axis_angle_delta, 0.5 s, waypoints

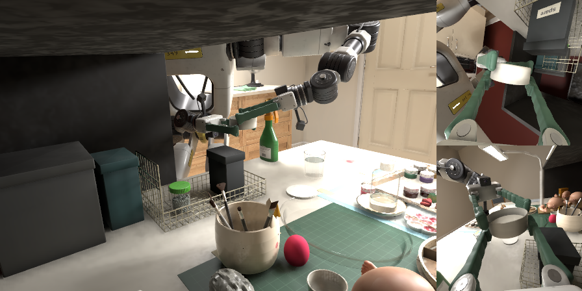R 391 284 182, 47 88 0, 88 -47 0, 81. L 390 284 221, 3 -95 -31, 100 3 0, 83. Camera 1275 394 377, -94 -21 -27, -20 98 -5

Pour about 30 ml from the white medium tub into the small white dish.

right gripper: 10.5
left position: 0.0 0.0 0.0; rotation: 0.40 0.85 -0.34 0.1; gripper: 6.9
